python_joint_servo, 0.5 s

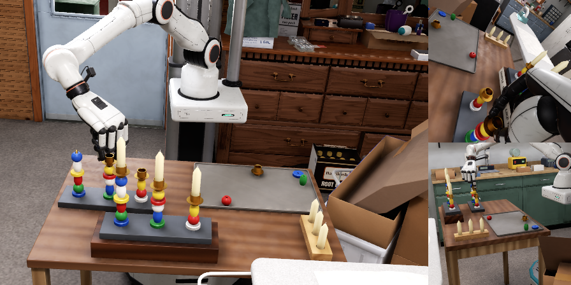R joints 40 49 61 8 97 -139, 641 -315 169, 0 2 -100, 51 86 2, 2, tips 8 49 176, 34 82 178, 10 63 99, -14 59 88, -31 58 79. Torso joints 536. Camera 1935 -219 874, -88 14 -45, 12 99 8
arm.servo_j([0.698, 0.854, 1.057, 0.146, 1.692, -2.419])
arm.gripper.move(0.002)
arm.move_thumb(0.008, 0.049, 0.176)
arm.move_index(0.034, 0.082, 0.178)
arm.move_middle(0.010, 0.063, 0.099)
arm.move_ring(-0.014, 0.059, 0.088)
arm.move_little(-0.031, 0.058, 0.079)
torso.move(0.536)

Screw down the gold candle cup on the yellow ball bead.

arm.servo_j([0.698, 0.854, 1.058, 0.147, 1.690, -2.419])
arm.gripper.move(0.000)
arm.move_thumb(0.024, 0.056, 0.173)
arm.move_index(0.023, 0.075, 0.175)
arm.move_middle(0.010, 0.063, 0.098)
arm.move_little(-0.030, 0.058, 0.079)
